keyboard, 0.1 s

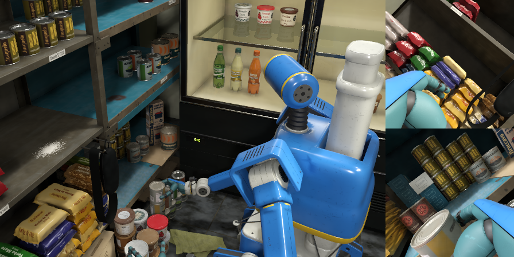R -154 1210 1516, -83 17 -53, -53 1 85, 77, tips 15 3 125, 21 95 127, 4 94 126. L -148 1057 1015, -34 0 94, 94 8 34, 96, tips 15 12 123, 21 -106 124, 4 -106 125. Camera 1439, 1 49 87, 100 -1 0

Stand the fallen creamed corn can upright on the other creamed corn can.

R> z19 thumb 0 -3 -1 index 0 3 -1 middle 0 -2 0
